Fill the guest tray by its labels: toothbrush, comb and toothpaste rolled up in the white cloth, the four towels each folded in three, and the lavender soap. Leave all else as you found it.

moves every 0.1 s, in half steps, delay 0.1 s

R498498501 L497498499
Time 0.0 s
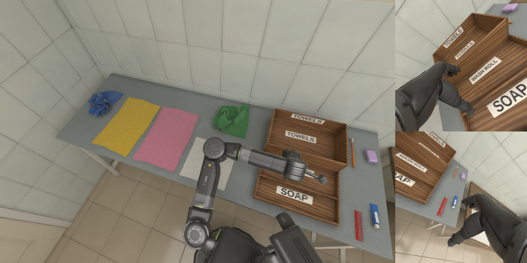C558 R656691246499600500548500587096t515488623i521606624m504606625r487607622l472604602e624664153 L590711334500600500452500413096t515512623i521394624m504394625r487393622l472396602e506677343

L476488505
L443474511
R496496499 L421464516
L415462516
L415462516
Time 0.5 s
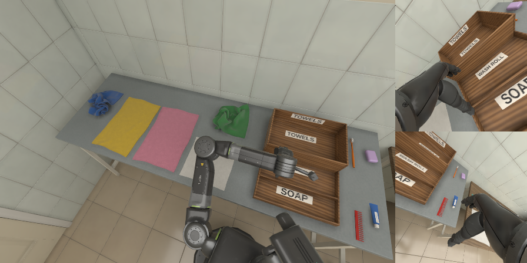C558 R656691246499600500548500587096t515488623i521606624m504606625r487607622l472604602e624664153 L576705337500600500452500412096t515512623i521394624m504394625r487393622l472396602e493676345

L417464515e421488502
L417464517
L417462517
L417462517
L417464517
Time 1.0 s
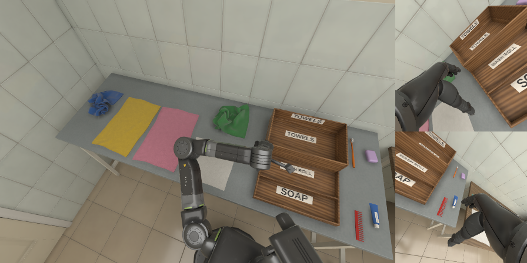C558 R656691246499600500548500587096t515488623i521606624m504606625r487607622l472604602e625664153 L557696341500600500452500413096t515512623i521394624m504394625r487393622l472396602e476674345

L416470520
L416478520500504500500
L417484522
L417488522500504500500
L417488522498506501500e426518471
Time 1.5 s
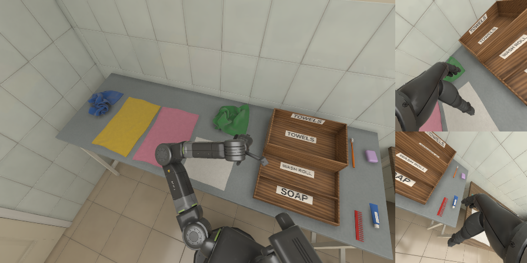C558 R656691246499600500548500587096t515488623i521606624m504606625r487607622l472604602e625664153 L535690346501600500450501413096t515512623i521394624m504394625r487393622l472396602e455677341

L419488521e427520468
L419486521500504500500e432518464
L417488524501504502500
L417486524501506502500
L417488522
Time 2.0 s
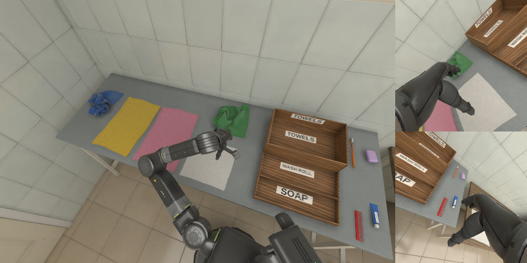C558 R656691246499600500548500587096t515488623i521606624m504606625r487607622l472604602e624664153 L513687352500600500446500416096t515512623i521394624m504394625r487393622l472396602e437683332

L419488523500504500500
L419488523500504500500
L419488523500506500500
L419488521
L419486521500504500500
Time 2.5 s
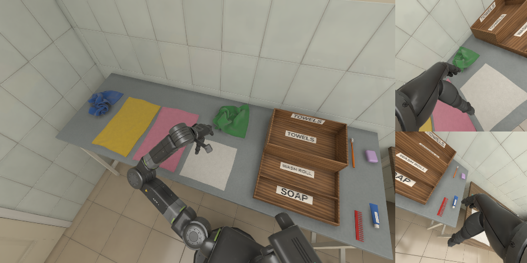C558 R656691246499600500548500587096t515488623i521606624m504606625r487607622l472604602e624664153 L491684357500600500442500419096t515512623i521394624m504394625r487393622l472396602e424689322

L419486523501504502500
L419488523501506502500
L421488522
L419488523500504500500
L421488522500504500500
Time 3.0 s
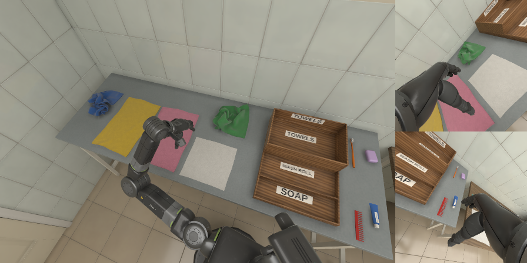C558 R656691246499600500548500587096t515488623i521606624m504606625r487607622l472604602e624664153 L467680364500600500438500421096t515512623i521394624m504394625r487393622l472396602e417693314

L440492516500504500500
L473494508
hold
L504498501
hold
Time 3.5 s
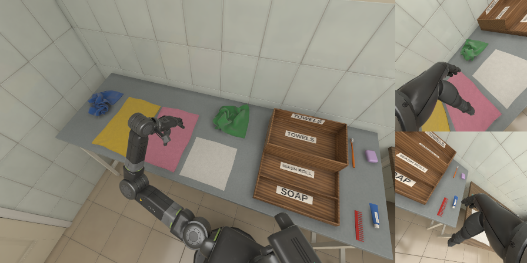C558 R656691246500600500548500587096t515488623i521606624m504606625r487607622l472604602e624664153 L459679366501600500437501422096t515512623i521394624m504394625r487393622l472396602e416694313

hold
hold
L503498501
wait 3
R500494500e508504498 L502492499
R499478498502500499500e522506497 L499476498e499480498
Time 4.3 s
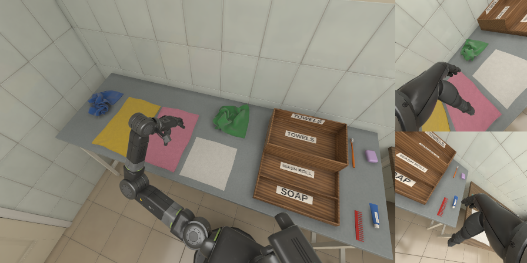C558 R656690246500600500548500587096t515488623i521606624m504606625r487607622l472604602e625665153 L459679366500600500437500422096t515512623i521394624m504394625r487393622l472396602e416693313

R499460496e530496497 L499458496e499464498
R501448496e532482501 L501448496e503456501
R502444499e529474506 L502444499e509454508
R501452504e525472507 L503450503e509460510
R502458506e521472506 L503458503e508464506
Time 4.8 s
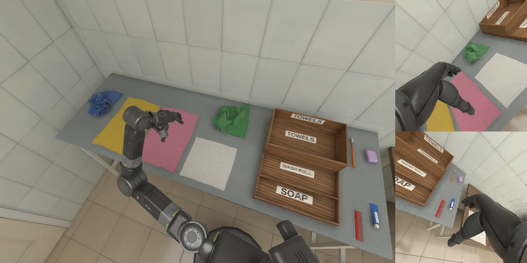C558 R656679245500600501548499587096t515488623i521606624m504606625r487607622l472604602e631662153 L459667365501600500437501422096t515512623i521394624m504394625r487393622l472396602e417684314

R503462503e518474505 L501464504e505466503
R503468503e518476505 L501468504e505470503
R503478503498500501500e518480503 L504476505e499472496
Re514494506 L506492505e500488500
hold
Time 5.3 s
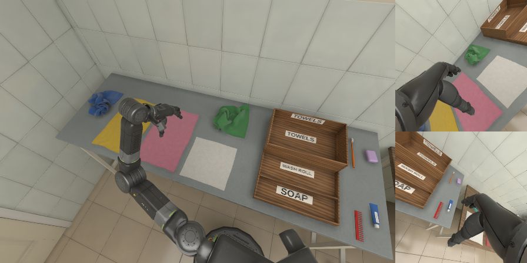C558 R656670246500600500549500587096t515488623i521606624m504606625r487607622l472604602e636655154 L459659366501600500437501422096t515512623i521394624m504394625r487393622l472396602e419675315

R501500504
L501496502500500500500
hold
B500500502
B501501510
